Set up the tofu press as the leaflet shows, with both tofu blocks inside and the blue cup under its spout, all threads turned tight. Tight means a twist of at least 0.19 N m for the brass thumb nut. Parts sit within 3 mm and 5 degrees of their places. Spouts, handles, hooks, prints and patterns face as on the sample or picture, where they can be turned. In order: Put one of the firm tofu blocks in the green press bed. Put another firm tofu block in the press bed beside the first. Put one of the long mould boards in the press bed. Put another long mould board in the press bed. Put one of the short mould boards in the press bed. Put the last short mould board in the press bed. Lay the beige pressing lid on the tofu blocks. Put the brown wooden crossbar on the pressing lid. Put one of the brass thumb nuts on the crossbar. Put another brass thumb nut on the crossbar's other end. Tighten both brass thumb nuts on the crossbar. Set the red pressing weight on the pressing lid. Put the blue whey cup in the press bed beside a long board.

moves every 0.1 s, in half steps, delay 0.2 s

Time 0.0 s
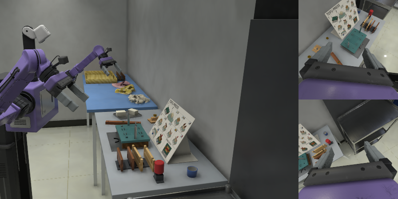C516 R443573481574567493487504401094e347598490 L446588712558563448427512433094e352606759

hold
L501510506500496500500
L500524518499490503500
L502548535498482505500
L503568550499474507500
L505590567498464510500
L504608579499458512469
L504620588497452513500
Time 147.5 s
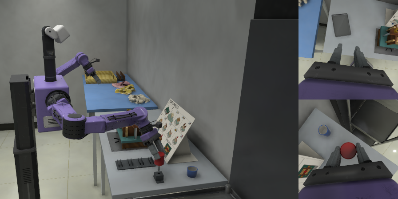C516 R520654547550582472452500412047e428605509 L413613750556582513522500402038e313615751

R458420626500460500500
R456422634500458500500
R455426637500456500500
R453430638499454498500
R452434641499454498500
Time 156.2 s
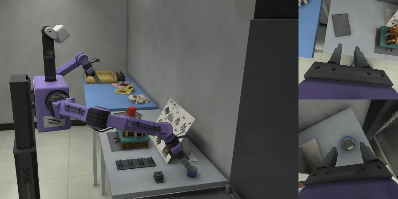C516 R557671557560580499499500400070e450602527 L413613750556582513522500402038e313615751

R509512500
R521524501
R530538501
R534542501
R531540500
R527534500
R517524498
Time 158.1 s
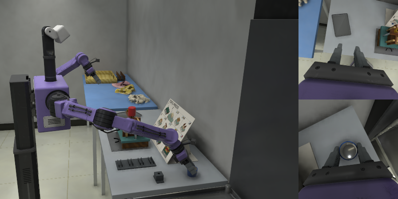C516 R564679557560580500499500400053e456606535 L413613750556582513522500402038e313615751

R441382548500496500500
R423396561500494500500
R409410573500494500500
R399426580500494500500
R393436585500492500500
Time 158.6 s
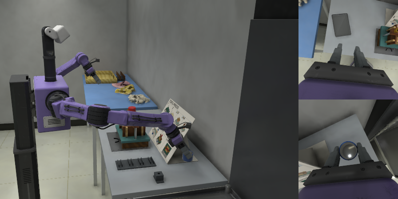C516 R556659564560580500501500400053e449599527 L413613750556582513522500402038e313615751

R389444587
R388446590500492500500
R387450591501492502500
R387452591501492502500
R387456591499492503500
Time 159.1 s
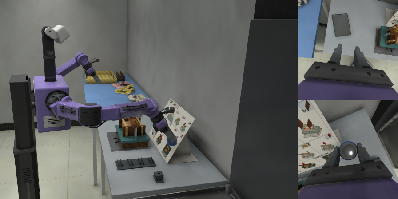C516 R536646579561580503505500400053e442596520 L413613750556582513522500402038e313615751

R385460591498494501500
R383464592498492501500
R383468592500492500500
R383472592500492500500e522476527
R381476593501492502500e527468536
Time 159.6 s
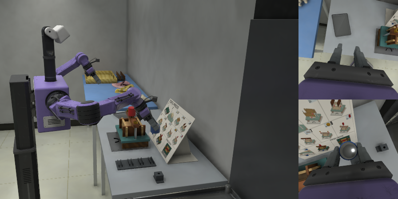C516 R514637597560580506510500400053e441593520 L413613750556582513522500402038e313615751

R381482593501492502500e532462546
R379488594501492502500e537454560
R379496594500492500500e542454571
R379502594500492500500e544450583
R381510593500492500500
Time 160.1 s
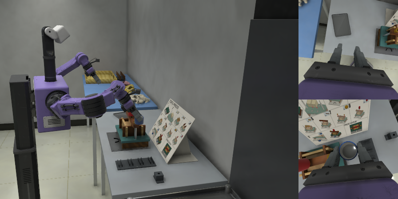C516 R491633615560580509515500401053e446586527 L413613750556582513522500402038e313615751

R383520592499492503500
R384534590499492503500
R387548588501492502500
R396564582501492502500
R405578574
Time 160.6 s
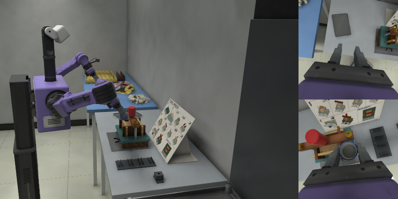C516 R469635632559580511520499402053e455577546 L413613750556582513522500402038e313615751

R420590563501494502500
R434600551
R448608539
R461614529500496500500
R471618519
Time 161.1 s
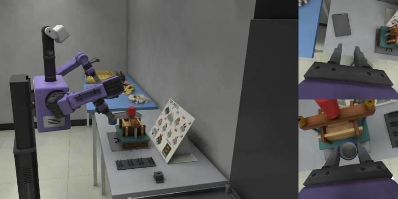C516 R451649646558580514523500403053e461577572 L413613751556582513522500402038e313615751

R481614512
R490598507
R495578503
R497548499
hold
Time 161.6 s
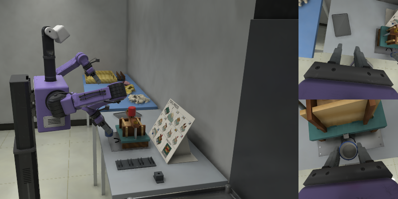C516 R445671651558580514525499403053e463589587 L413613751556582513522500402038e313615751

hold
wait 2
R500500500
hold
hold
R501502502
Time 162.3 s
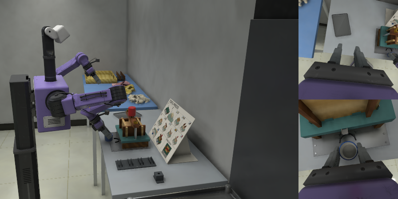C516 R445677651558580515525500403053e463592589 L413613751556582513522500402038e313615751

hold
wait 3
R505502502
R513506503502500499500
R525508505
R532506506
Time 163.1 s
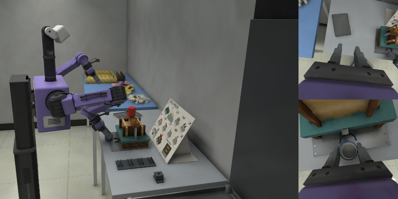C516 R445678651558580515525500403053e463593590 L413613751556582513522500402038e313615751

R535504507
R533500508
R528500506
R521500505
R515500504
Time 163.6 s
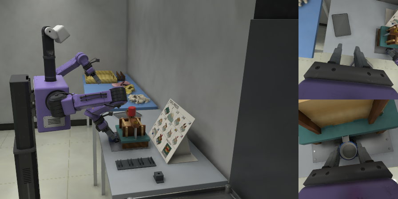C516 R451679652558580515525500403053e464594587 L413613751556582513522500402038e313615751

R508502503
R505504502
hold
R500504500
hold
